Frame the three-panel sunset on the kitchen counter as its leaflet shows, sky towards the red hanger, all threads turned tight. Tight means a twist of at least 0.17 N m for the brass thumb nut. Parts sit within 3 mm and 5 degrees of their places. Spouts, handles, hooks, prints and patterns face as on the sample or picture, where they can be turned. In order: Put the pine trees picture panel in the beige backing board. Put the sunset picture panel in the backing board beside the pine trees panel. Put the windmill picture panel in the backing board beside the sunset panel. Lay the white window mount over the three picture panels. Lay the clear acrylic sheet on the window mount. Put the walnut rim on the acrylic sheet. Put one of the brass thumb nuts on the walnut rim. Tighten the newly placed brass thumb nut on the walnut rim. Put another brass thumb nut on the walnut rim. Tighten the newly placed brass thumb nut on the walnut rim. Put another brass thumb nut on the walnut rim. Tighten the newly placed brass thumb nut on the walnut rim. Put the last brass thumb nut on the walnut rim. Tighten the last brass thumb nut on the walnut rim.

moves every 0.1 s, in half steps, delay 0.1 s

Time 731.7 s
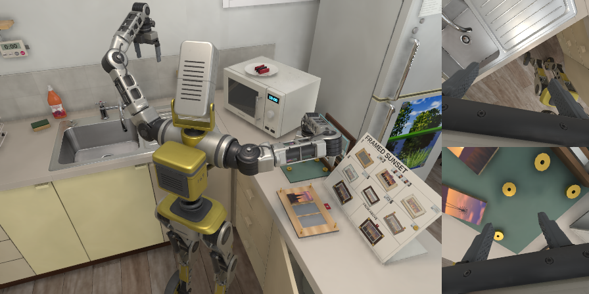C537 R595736537500600500593500464070e591663464 L407632596500600500588500452110e388611535

R512512608502450499500
R504510601501454497500
R502508591501460497500
R500504572500470500500
R499504553500478500500
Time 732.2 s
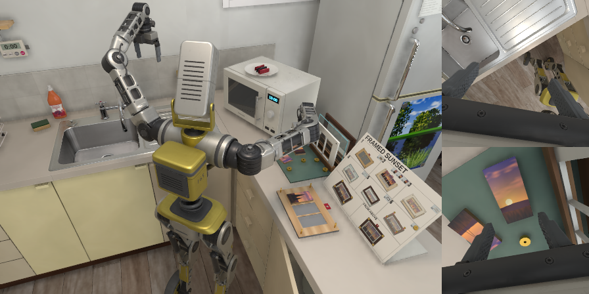C537 R597739564499600500600501506070e580669494 L407632596500600500588500452110e388611535

R498502531501486497500
R499500518501494497500
hold
R501502502500500500500
hold
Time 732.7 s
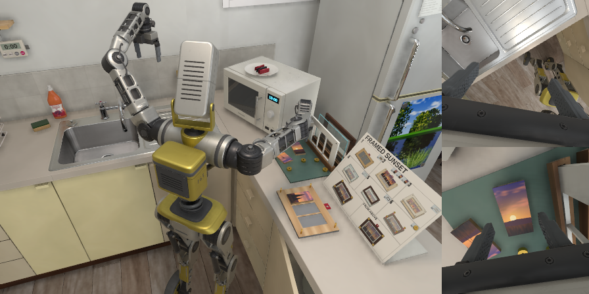C537 R597739571500600500599500514070e572673504 L407632596500600500588500452110e388611536

R500500500
R500500500
R500508500
R500518500
R501530502500498500500
R501538502
